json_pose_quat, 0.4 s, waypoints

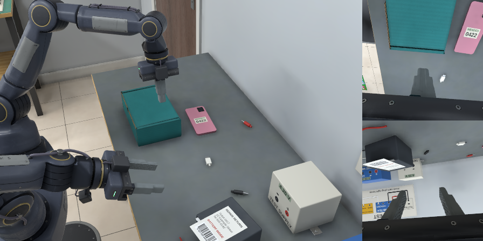R 414 -310 175, 92 -3 -39, 6 100 5, 61. L 525 1 175, 0 -17 -99, 100 0 0, 0. Base. Camera 290 -902 810, 24 75 -61, 94 -33 -2
{"right": {"position": [0.414, -0.310, 0.175], "rotation": [0.551, 0.038, 0.833, 0.006], "gripper": 0.061}, "left": {"position": [0.525, 0.001, 0.175], "rotation": [0.062, 0.703, 0.706, -0.060], "gripper": 0.000}, "base": [0.000, 0.000, 0.000]}

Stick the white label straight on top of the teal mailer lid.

{"right": {"position": [0.414, -0.311, 0.174]}, "left": {"position": [0.526, 0.001, 0.174]}, "base": [-0.012, -0.059, 0.001]}
